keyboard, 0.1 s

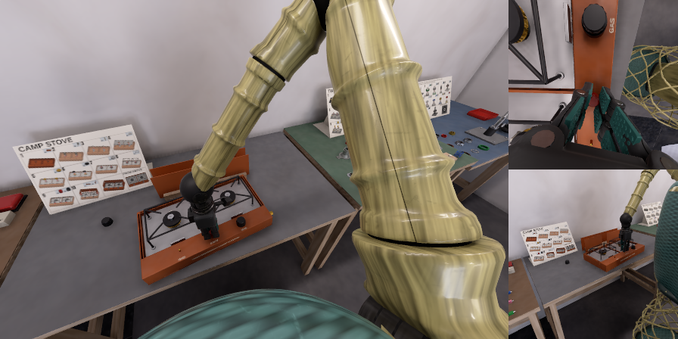R -150 596 330, 0 100 1, 22 1 -98, 15. Base. Head -18 43. Camera 693, 0 68 74, 100 0 0

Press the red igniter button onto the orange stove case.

> a1 x7
